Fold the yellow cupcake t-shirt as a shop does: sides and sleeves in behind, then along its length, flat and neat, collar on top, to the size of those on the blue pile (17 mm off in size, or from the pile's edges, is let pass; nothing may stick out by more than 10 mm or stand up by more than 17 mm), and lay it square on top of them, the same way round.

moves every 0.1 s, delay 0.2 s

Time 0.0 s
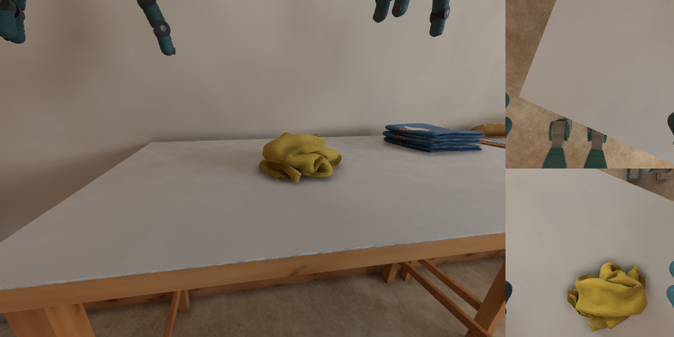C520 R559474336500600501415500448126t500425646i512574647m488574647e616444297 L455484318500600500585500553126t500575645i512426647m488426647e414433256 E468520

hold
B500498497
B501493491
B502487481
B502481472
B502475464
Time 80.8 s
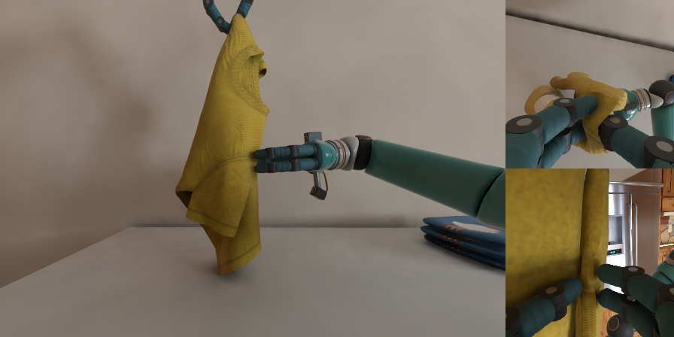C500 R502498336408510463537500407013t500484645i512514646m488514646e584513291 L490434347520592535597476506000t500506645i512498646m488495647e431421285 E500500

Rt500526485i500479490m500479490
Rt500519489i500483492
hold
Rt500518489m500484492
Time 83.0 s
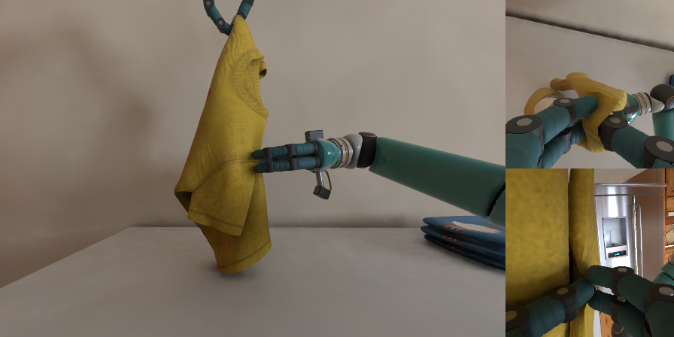C500 R502498334407512466534495406000t500495641i512506644m488505644e587514290 L490435347520592534597476505000t500506645i512498646m488495647e431421285 E500500

R502498491495506495500e519498492 L501501503
R502497490494507495500 L501501503
R502497490494507494500 L501502503501501501500
R501496490494507494500 L501501503
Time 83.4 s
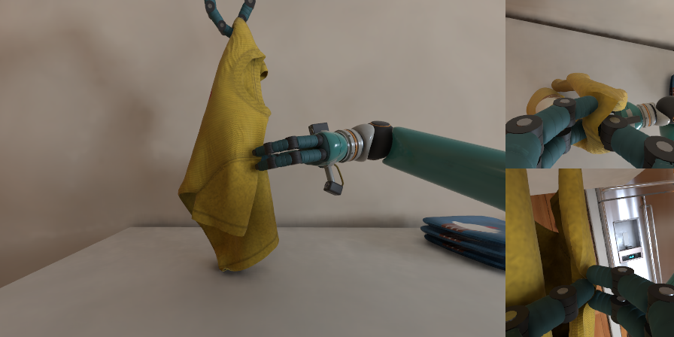C500 R503497331405517474524486404000t500495641i512506644m488505644e594514286 L491435348520592534597477505000t500506645i512498646m488495647e433421285 E500500

R501495490494507494500 L501502503
R501494490494508493500 L501502503500501500500
R501494490493508493500m500482491 L501502504
R501493489493508493500 L501501504500501501500
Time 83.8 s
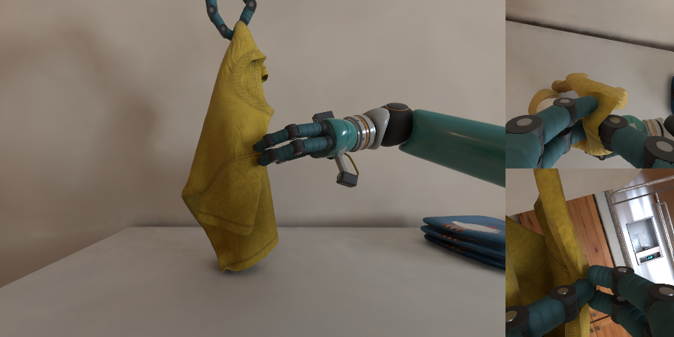C500 R504495327404524483511475404000t500495641i512506644m488505644e601512283 L491436350519592535598478504000t500506645i512498646m488495647e434421286 E500500

R500493489493509492500 L501502503
R500492488493509492500 L501501503501501501500
R500492488492509492500t500521488i500482491 L501501504
R499491488492510492500 L501502504500501501500
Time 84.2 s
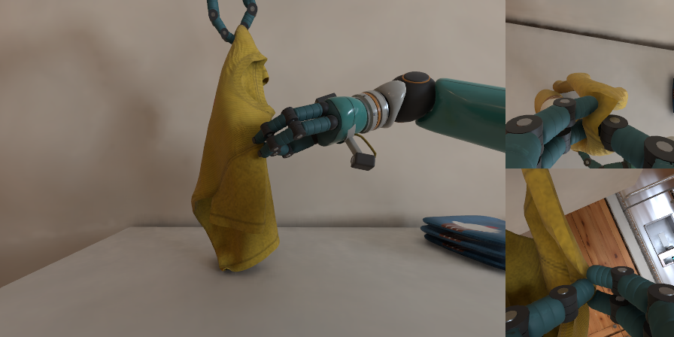C500 R504492322406535494493464407000t500495641i512506644m488504644e610503280 L492437351519592535598479502000t500506645i512499646m488495647e435422286 E500500

R499488488492510492500t500521487 L502502504
R499486487492510492500i500481490m500482490 L502502504
R498485487492510491500e506466502 L501502504501501501500
R497484487491510491500 L501502504
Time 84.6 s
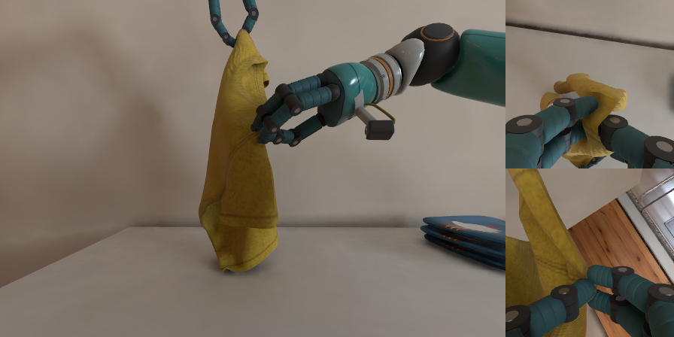C500 R504488317410544502476456413000t500495642i512506644m488505644e614495280 L492437353518592535598480501000t500506645i512499646m488495647e437422287 E500500

R497482488491510492500 L501502504500501500500
R498481488492510491500 L501503505500501500500
R498480488492510491500 L502502505500501501500
R497480490491510492500 L502502504500501501500
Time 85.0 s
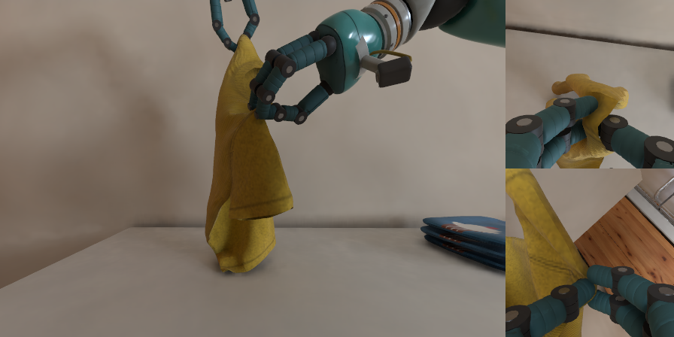C500 R503482312418556509458450424000t500496642i512506644m488505644e615481282 L493439355518592535598481500000t500506645i512499646m488495647e439423287 E500500

R496481491491510492500 L501502504501501501500
R496482492492510491500m500482490 L501502504501501501500
R496482493492510491500 L501502504
R497482493492509492500 L501502504500501501500
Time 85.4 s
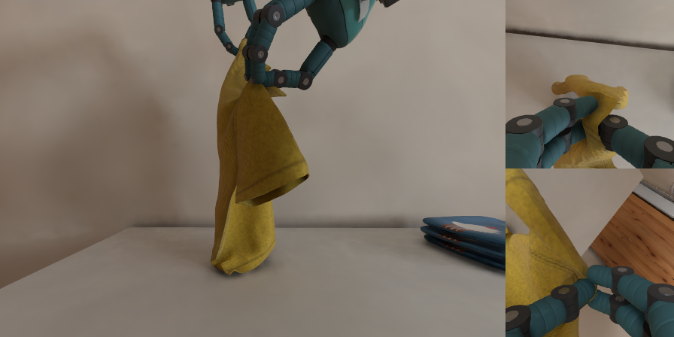C500 R502472307429569513438448440000t500496641i512506644m488504644e609466286 L493440357517592535598483498000t500506645i512499646m488495647e441424288 E500500

R497482494492509492500 L502502504
R497482495493509492500 L502502504500501500500
R496483495493509493500 L501502504
R496483495493509493500 L501501503501501501500
